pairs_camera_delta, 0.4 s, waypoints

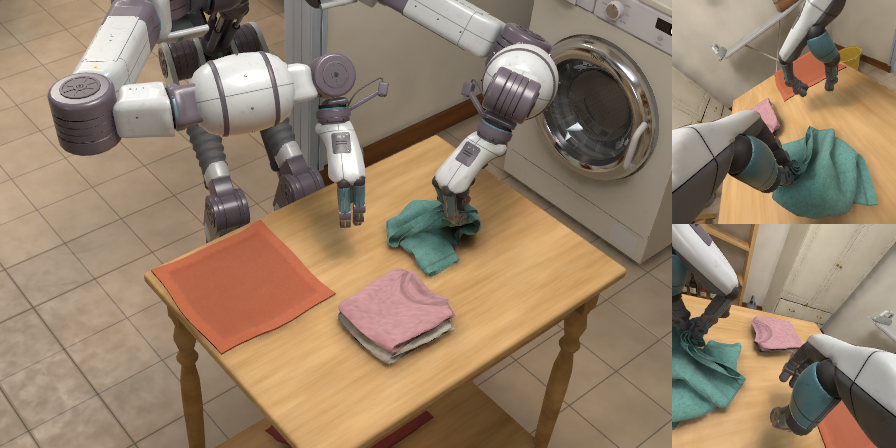R 30 -34 1823, 5 73 68, 7 68 -73, 44, tips 21 26 153, 30 90 155, 6 90 154. L 229 -26 1815, 7 68 73, 72 -54 43, 0, tips 22 -47 154, 30 -65 156, 4 -60 153. Base. Camera 2073, 3 -75 -66

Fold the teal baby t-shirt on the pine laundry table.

R: position x=+27 y=+11 z=-3 rotation rx=+1.8 ry=-0.8 rz=-10.7 grip=-1 thumb thumb_x=+0 thumb_y=+0 thumb_z=+0 index index_x=+0 index_y=+0 index_z=-1 middle middle_x=+0 middle_y=+0 middle_z=+0 | L: position x=+0 y=+0 z=+0 rotation rx=+0.3 ry=-0.5 rz=-0.6 thumb thumb_x=+5 thumb_y=-42 thumb_z=-20 index index_x=-2 index_y=+29 index_z=-14 middle middle_x=+2 middle_y=+10 middle_z=-6
